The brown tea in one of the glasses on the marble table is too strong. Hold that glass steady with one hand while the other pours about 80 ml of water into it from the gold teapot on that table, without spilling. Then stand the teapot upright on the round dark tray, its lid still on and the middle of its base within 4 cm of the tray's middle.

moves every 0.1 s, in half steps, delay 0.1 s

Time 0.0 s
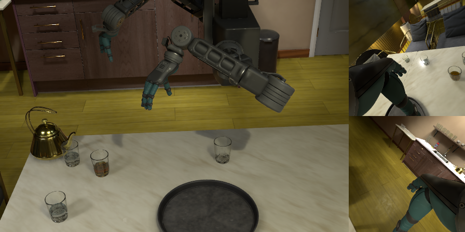C532 R418695692500600498459502591096t515488623i521606624m504606625r487607622e484636741 L477689580495600500570503571096t515512623i521394624m504394625r487393622e573680565

hold
B500500503
B500500510
B500500520
B500500531
B500500541
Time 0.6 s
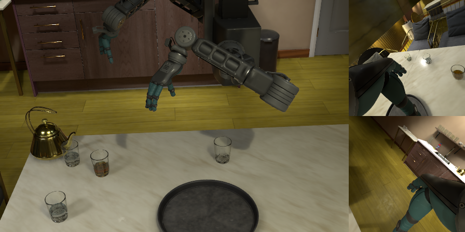C532 R419695687500600498456502590096t515488623i521606624m504606625r487607622e483636739 L481689578495600500567503574096t515512623i521394624m504394625r487393622e577680565

B500500550
B500500559
B500500566
B500500571
B500500576
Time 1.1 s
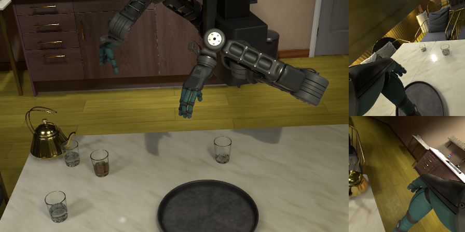C532 R425695659500600498438502579096t515488623i521606624m504606625r487607622e478636725 L509689565495600499551503586096t515512623i521394624m504394625r487393622e603680572

B500500580
B500500582
B500500582
B500500582
B500501580
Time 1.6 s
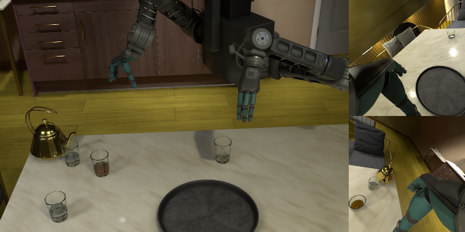C532 R444695623501600498418502557096t515488623i521606624m504606625r487607622e475636702 L551689558496600498523503597096t515512623i521394624m504394625r487393622e638680592

B500501576
B501500571
B500499566
B500500559
B500500550
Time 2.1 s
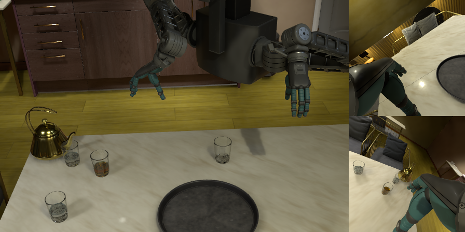C532 R468694597501600498406502534096t515488623i521606624m504606625r487607622e478636680 L589689563496600497497503600096t515512623i521394624m504394625r487393622e665680619

B500500541
B500500532
B500500522
B500500511
hold
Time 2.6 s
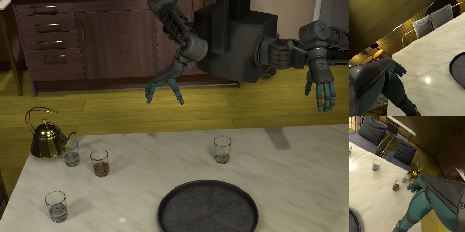C532 R483695587502600499402502522096t515488623i521606624m504606625r487607622e482636670 L607689568497600496484503599096t515512623i521394624m504394625r487393622e676680636

hold
hold
hold
hold
Rt507504501i500503499m500501500
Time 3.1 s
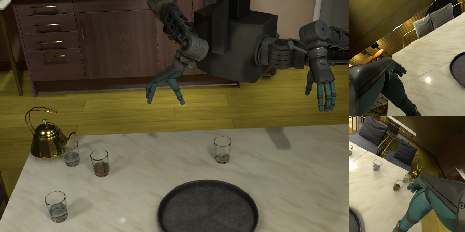C532 R483695587502600498402502521096t515488623i521606624m504606625r487607622e482636669 L607689568497600496484503599096t515512623i521394624m504394625r487393622e676680636

Rt537527501i501509496m500509499r500504499
Rt558557487i503525486m500522495r499513495
Rt550581467i505530479m500538483r497528485
Rt509587453i504527478m500535479r496531480
Rt485560464i503516485r496521484
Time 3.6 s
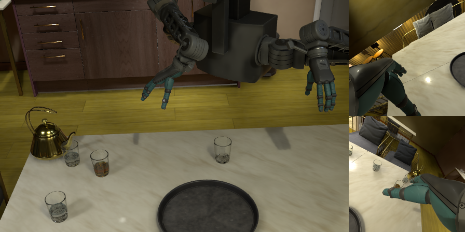C532 R482695587502600498402502521064t580556603i525631609m504638615r486628612e482636669 L607689568497600496484503599096t515512623i521394624m504394625r487393622e676680636

Rt480531482i501505495
Rt490509495i500499500m501501499
Rt496502500i499480512m501489509r500496504
Rt501498502i498458511m501464516r502477513
Rt502496503i497450501m500444510r503453513
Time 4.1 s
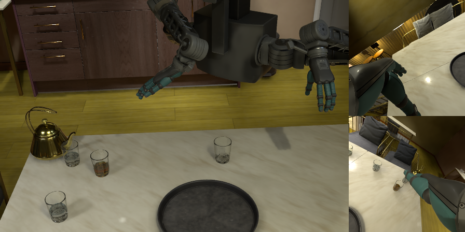C532 R482695587502600498402502521020t559601577i525627610m505644610r483640603e482636669 L607689568497600496484503599096t515512623i521394624m504394625r487393622e676680636

Rt504496502i498463493m500449497r503450503
Rt504497501m500470492r502464494
Ri500494497
Rt501499501r501493496
Rr500496497
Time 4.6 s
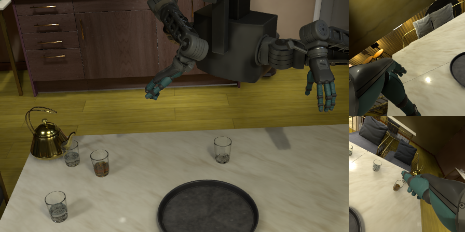C532 R482695587502600498402502521000t564596579i523581605m505585612r486581608e482636669 L607689568497600496484503599096t515512623i521394624m504394625r487393622e676680636

R494500499500498500500r500498498 L492502501
R484500498500496502500e484502502 L480506502500502502500
R465502496498492502500e464508504 L456512505503506506500
R449502496498488504500e446514506 L432516508503510510500
R431504494499484506500e431522510 L411522511504512514500
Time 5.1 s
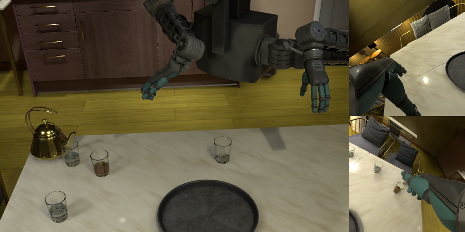C532 R478695587501600498401501517000t564596580i523580605m505584612r487578606e478637670 L600691569494600498487501599096t515512623i521394624m504394625r487393622e676680633

R416504492497482506500e429518516 L398526510504512516500
R406506491495478507500 L395528512504514516500
R404504491495476509500e435512528 L393528513504514514500
R405506495497476508500e433518530 L393530513506514513500
R405508499497478508500e429526533 L393530513506514515500
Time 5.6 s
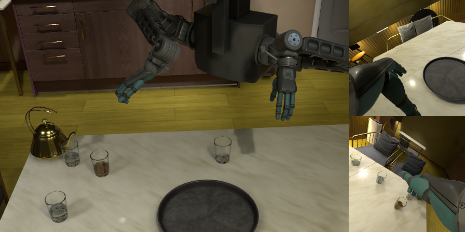C532 R455696585495600495400495498000t564596580i523580605m505584612r487578606e461641675 L573698572482598503499497600096t515512623i521394624m504394625r487393622e667682616

R404508503495476509500e430524538 L394530510504514516500
R406510507495474509500 L395532512504514516500
R407510511497474508500 L393532513504514516500
R405512513497474510500 L393532513504514516500
R406514519495474511500e450510558 L395532512504514516500
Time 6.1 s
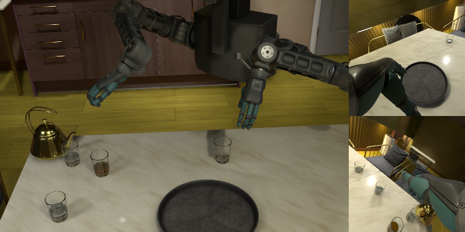C532 R430699586489599490404487475000t564596580i523580605m505584612r487578606e444646685 L545706576469595510512493599096t515512623i521394624m504394625r487393622e651688597

R408514525495474509500e451510562 L395536512504514516500
R411514529495472509500e451516566 L395536512504514514500
R411516533497472510500e452522570 L395536512504514514500
R412518539497472510500e456524574 L395536512504514516500
R415520544495472509500e457532578 L397536512504514516500
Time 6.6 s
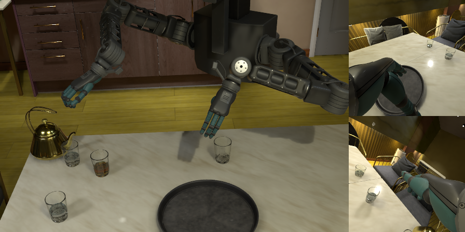C532 R406702593484597483415478453000t564596580i523580605m505584612r487578606e431650701 L516715579459589518526492596096t515512623i521394624m504394625r487393622e631696585

R419522550495470509500e454550584 L397538512504514516500
R420522554495470511500 L397540512504512516500
R422524558495472511500 L396540510504512516500
R427524561497472510500 L397540512504514514500
R431526565497472508500 L397540512504514514500
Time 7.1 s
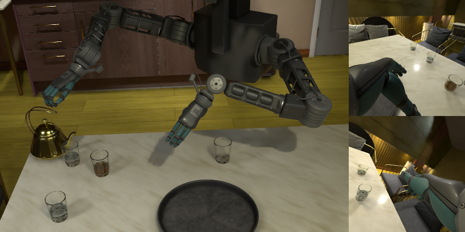C532 R385708606482595474433469433000t564596580i523580605m505584612r487578606e420661723 L488725582450582528539492592096t515512623i521394624m504394625r487393622e612706581

R434528568497472508500 L396540510504512516500
R436528572497472508500 L398542510504512516500
R440528574497472508500 L398542510504514516500
R444528575497472508500 L398542510504514514500
R448528575497474508500e503550556 L400542510504512514500
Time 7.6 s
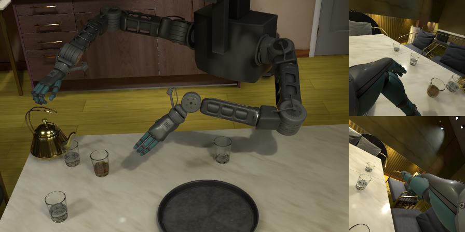C532 R368715623482592466455462419000t564596580i523580605m505584612r487578606e418672742 L461735586444574538551494586096t515512623i521394624m504394625r487393622e592715583

R453528576497476508500 L400542510504512514500
R457530578499476508500 L400544510504512514500
R462524571497476508500 L404542509504512514500
R467522564497478506500 L410538509504510514500
R476518549499482506500 L428530504503508512500
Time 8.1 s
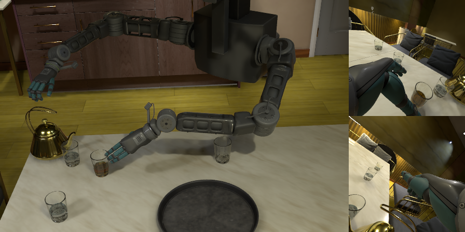C532 R357722642483590459476456413000t564596580i523580605m505584612r487578606e420683755 L434746589441565547561498579096t515512623i521394624m504394625r487393622e571720590

R484514534498488504500 L452520502503506508500
R492508517500494502500 L473510497500502504500
R497504506
hold
hold
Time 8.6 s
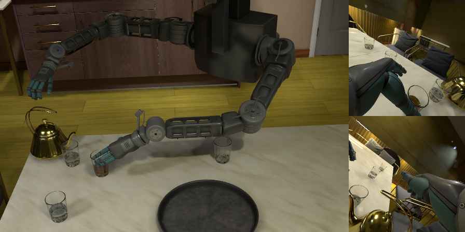C532 R353724649484589458484455412000t564596580i523580605m505584612r487578606e421686758 L425750590440562550564500577096t515512623i521394624m504394625r487393622e560721595

hold
R501506494 L495508505t500497501i500502501m500501500r500504500
R500514486500498500500 L489518509t500486503i500508502m500504500
R499524474 L482530516t500495501i500503501m500502500
R498532464500498500500 L476540517t500501500m500503500
R498540464500498500500 L476540519
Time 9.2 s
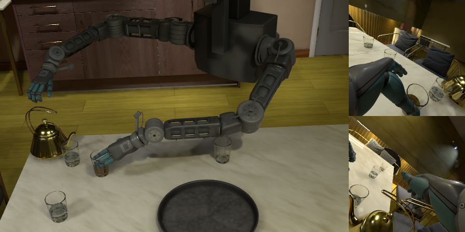C532 R353727646485589457484455412000t564596580i523580605m505584612r487578606e420686755 L423753592439562550564500577090t515503625i521400626m504396625r488397622e558722597

R499540472 L482536514m500501500
R500536482500498500500 L485532512
R499534490 L487532512
R500534496 L487532512
R500532500 L489532509
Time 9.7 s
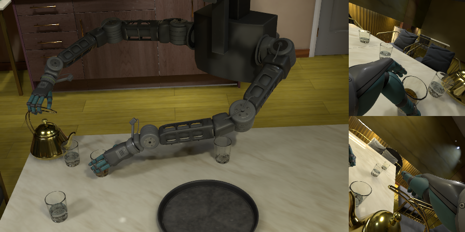C532 R353736639486589457486456412000t564596580i523580605m505584612r487579606e418689748 L418763596439562550564500577096t515509624i521398625m504398625r488397622e552724603

R500528500 L491528509
R500524500e500518496 L493522507
L494512503e491494505
R502506500
hold
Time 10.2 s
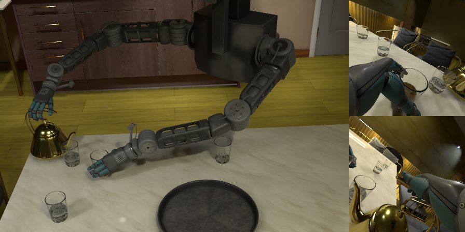C532 R353743639485589457485455412000t564596580i523580605m505584612r487578606e418693748 L416769598439562550564500577096t515509624i521398625m504398625r488397622e548725607

hold
Ri499485491m500483490r501484491 Lt500493500i500505500m500506500r500506500
Ri499476479m500473477r501475478 Lt500487500i500511500m500512500r500512500
Ri500479478m500476476r501478476 Lt500488500i500511500m500512500r500512500
Ri501498498m501498498r501498498 Lt500489500i500510500m500512500r500512500
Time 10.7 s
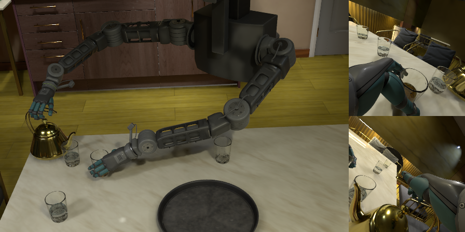C532 R353743639485589457486455412000t564596580i522565595m504567601r486562595e418693748 L415769598439562550564500577083t515501625i521404626m504404625r488403622e548724607

Ri501499499m500499499r501499499 Lt500489500i500511500m500512500r500512500
Ri500499498m500499498r500499498 Lt500494500i500510500m500505500r500505500
Ri500498497m500498497r500498497 Lt500501500i500498500r500505500
Ri500498497m500498497r500498497 Lt500488500i500504500m500502500r500502500
Ri501498497m500498496r500498497 Lt501474497i500511499m500507499
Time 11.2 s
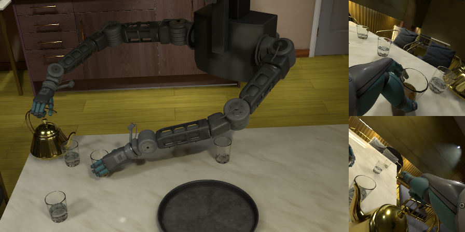C532 R353743639485589457486455412000t564596580i522556584m505558590r488554584e418693748 L415769598439562550564500577062t515492624i521415626m504416625r488418622e548724607

Rm499498497r500498497 Lt502465493i499519498m500510498
Ri501499498m499498497r500499498 Lt502468493m500511498
Ri500499498r500499498 Lt503468493i499521498m500514498r500503500
Rm499499498 Li499522497
Ri501502500m499497497r500499497
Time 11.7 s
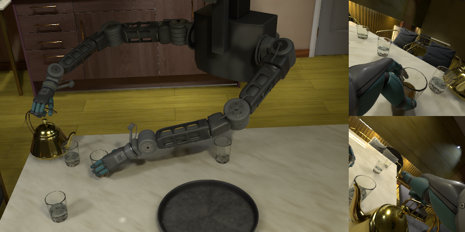C532 R353743639485589457486455412000t564596580i523552580m505557586r488552581e418693748 L415769598439562550564500577058t515488624i521415626m503416625r488420622e548724607

Rt501499500m498497497r500499498 Lt502470494i500520498m501512498r500504499
Rm497497497 Lt501471494i500518498m501511498
Ri502503502 Lt501473495i500516498m501510498
R500498500i502503502 Lt501475496i499515499r500502500
R500492500i503503501m497498498 L502500502t501476496m500509498
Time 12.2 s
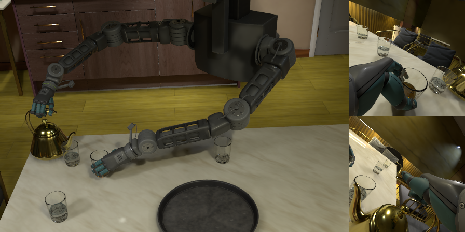C532 R353743639485589457485455412000t564596580i523549577m505555585r488551578e418693748 L415769598439562550564500577058t515489625i521416625m504417625r487422621e548724607

R500484500 L503500506i499514499r500501500e505496493
R500474502i503503502m496499498 L505500509e507494489
R502462502i502504502 L506498513t501475496e509496489
R502444504i503505501m496499498r500501500 L506500519t501473496i500516499m501510499r500502500
R503432506498498500500i502506501m496499498 L502500520t501473495i500516498
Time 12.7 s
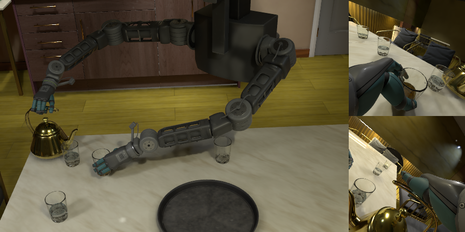C532 R355739640486589458486456411000t565595580i524548576m504553584r488550579e418691749 L417769600439562550564500577058t515489624i521415625m504417625r487422621e550724605

R503430506r500501498 L502500518
R505440505i505513504m496499497 L504500516
R505456505i506513504m496500497 L503500512
R502468504 L503500508
R498478500i506503500m497501501 L498498504
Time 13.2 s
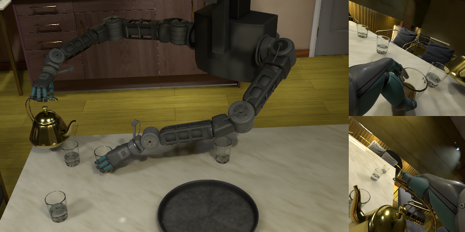C532 R356726641487589457486455412000t565595580i525560582m503552580r488550578e419688752 L419769604439562550564500577058t515489624i522416625m504417625r487422621e552726604

Ri503501499m498502502 Lt501475496i499515499
Ri501498498
Ri500498498m499502502
Ri499496497
Rm499502501
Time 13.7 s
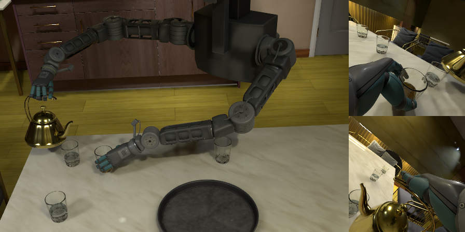C532 R356725641486589457486455412000t565595580i525560582m504553582r488551578e419687753 L419769605439562550564500577058t515489624i521416625m504417625r487422621e553726604

Ri499496497
Ri500496496m500501500 L494498499
Ri501496497
Ri503496497m499501501r499501499
Ri504497497
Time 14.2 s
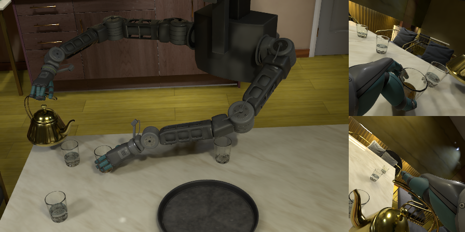C532 R356725641486589457486455412000t565595580i523555580m504551581r488551578e419687753 L418769605439562550564500577058t515489624i521416625m504417625r487422621e552726604

Rm498503502
hold
Rm498503502
Rm497503503r500501498
Ri505499498
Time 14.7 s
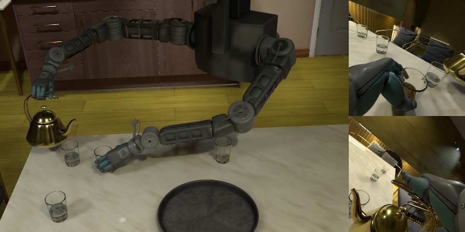C532 R356725641487589457486455412000t565595580i523552578m503549579r487551578e419687753 L418769605439562550564500577058t515489624i521416625m504417625r487422621e552726604

Rm497503503
Rm497504503
Ri504501500 L498498498
Rm498506503r501501500
Ri504502500
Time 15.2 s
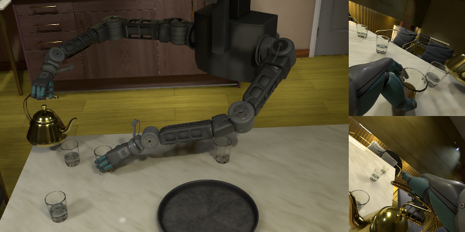C532 R356725641487589457486455412000t565595580i523551577m502547578r487551578e419687753 L418769605439562550564500577058t515489624i521416625m504417625r487422621e552726604

Ri503502500m499507504
Ri506509504m499514508
Rm498515508
Rm497510505r500500499
Ri504501499m498495497
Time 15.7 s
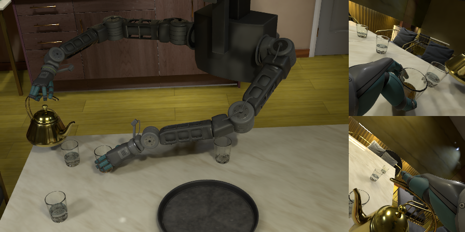C532 R356725641486589457486455412000t565595580i525560583m504561586r488552578e419687753 L418769605439562550564500577058t515489624i521416625m504417625r487422621e552726604

R498492500i502501500m496500500
Rt499501500i501500500m497500500
Rt497502500i500500499m498498498r500500499
Rt495502499m499499499
Rt497501499i499499499m499499499
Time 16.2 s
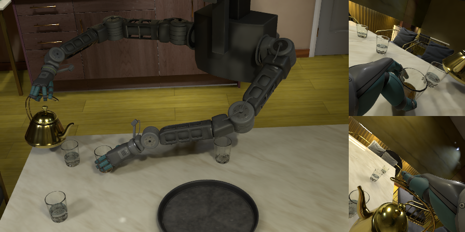C532 R356725641486589457486455412000t563597580i525560584m505558585r488551578e419687753 L418769605439562550564500577058t515489624i521416625m504417625r487422621e552726604

Rt497501499m499499499
Rt495502499m500499499r500499499
Ri499500499
Rt496502499m499499499
hold
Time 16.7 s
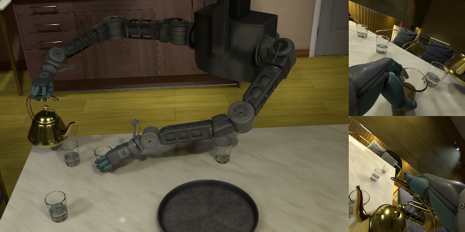C532 R356725641486589457486455412000t556599578i524559583m505558584r488550578e419687753 L418769605439562550564500577058t515489624i521415625m504417625r487422621e552726604

R500488500t498501500
R504482502500502502500i499500499m500500499
R508472503500506502500m500500499
R513464507498510500500
R521448510498514500500t501499500
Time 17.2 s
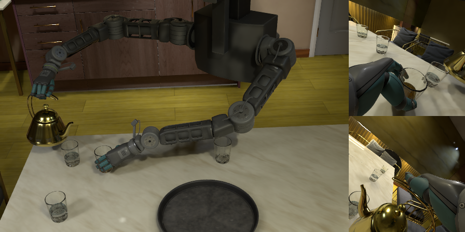C532 R358722641485589457484455412000t554600578i523559583m505556583r488549578e419687754 L418769605439562550564500577058t515489624i521415625m504417625r487422621e552726604

R527444511498518502500
R536444512498522502500i500500498m500500499
R542452513498526502500t501500500
R544456513496528502500
R544462513496528502500t501500500i500500499
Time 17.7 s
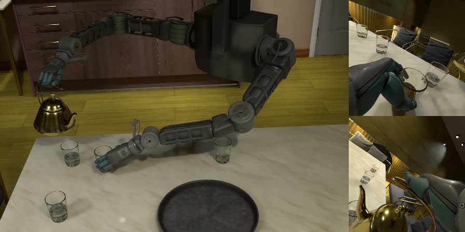C532 R367711645476588460468454417000t555600578i523558583m505556582r488550578e423685764 L418769605440562550564500577058t515489624i521415625m504417625r487422621e552726604

R542470515496528502500
R542478515496528502500t502499501
R544488515498528502500i500500499
R546494513498530502500
R544500511498530504500t501500500
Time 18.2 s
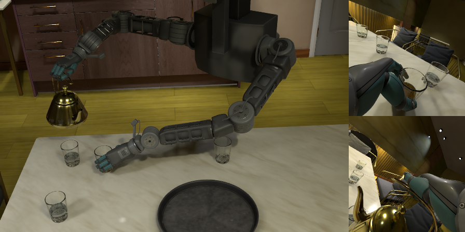C532 R379708649465587466449452429000t557599579i523558583m505556582r488549578e427687771 L418769605440562550564500577058t515489624i521415625m504417625r487422621e552726604

R544508511500528504500i500500499
R546522511503526506500t501500500
R547536509505526507500
R545548505507526507500
R540554501509522507500
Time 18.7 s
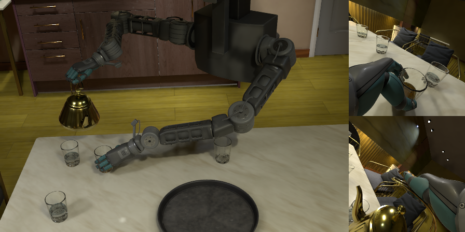C532 R391716653454586477435450443000t559599579i523558583m505556582r488549578e426687770 L418769605439562550564500577058t515489624i521415625m504417625r487422621e552726604

R534548494511516509500t501499500i500500499
R527538489513510509500e478492450 Le502500500
R522522483513506507500
R516508482513504507500r499500499
R512504480513502505500
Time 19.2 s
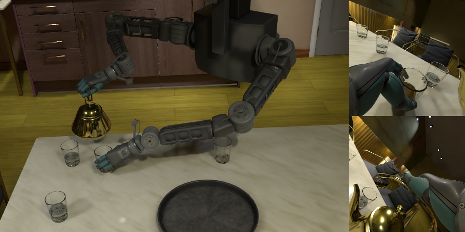C532 R399727651446584491432451446000t560598579i523558582m505556582r488549578e421686758 L418769605439562550564500577058t515489624i521416625m504417625r487422621e552726604

R511500477513500505500r500500498
R511496477513500505500t501500500
R509492475515500504500
R509492475514498502500
R509492475513498505500
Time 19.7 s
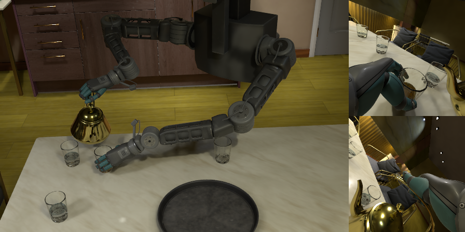C532 R401728646443582501434455440000t561598579i523558582m505556582r488548578e418685747 L418769605439562550564500577058t515489624i521416625m504417625r487422621e552726604

R509492475513498505500r500500498 Li499515499m500510498r501502500
R509490475513498505500t501500500
R509490475513498505500
R509492475513498505500t501499501e496486466
R508492479510498503500e498486470
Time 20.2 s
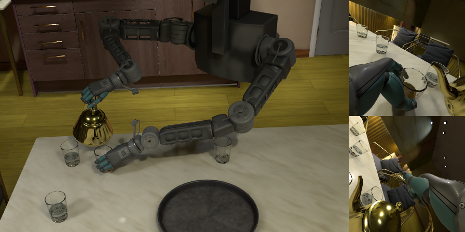C532 R404728640440579508437459434000t561598579i523558582m505556581r488547578e416683737 L418769605439562550564500577058t515489624i521416626m504417625r488422622e552726604

R504492483508498503500t501499501e499488478
R503492490t503498501
hold
R500492498502500500500
hold
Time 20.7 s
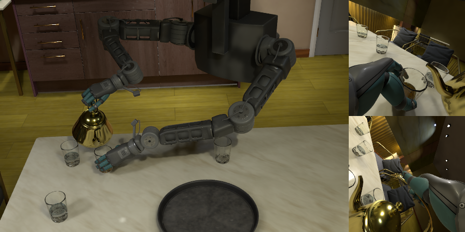C532 R405727637439578511438461432000t563597579i523558582m505556581r488547578e416681732 L418769605439562550564500577058t515489624i521416626m504417625r488422622e552726604

R498492498502500502500
hold
hold
R500494500
hold
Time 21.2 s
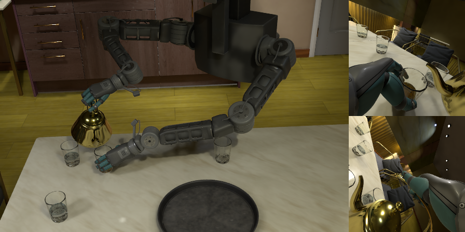C532 R404727637438578511438461432000t563597579i523558582m505556581r488547578e416681732 L418769605439562550564500577058t515489624i521416626m504417625r488422622e552726604

hold
hold
hold
hold
hold
